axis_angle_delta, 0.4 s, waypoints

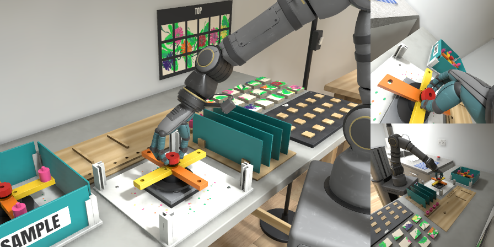R 442 133 83, -1 0 -100, 63 77 -1, 24, tips 12 21 104, 20 57 105, 5 58 105. Base. Camera 133 714 478, 39 -81 -43, -90 -43 0

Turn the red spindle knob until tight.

position: 0.0 -0.1 0.0; rotation: 0.00 -0.01 -1.00 30.0; gripper: 0.9; thumb: 0.2 1.1 -0.2; index: -0.1 -0.4 -0.1; middle: 0.0 -0.6 -0.2
base: 0.0 0.0 0.0
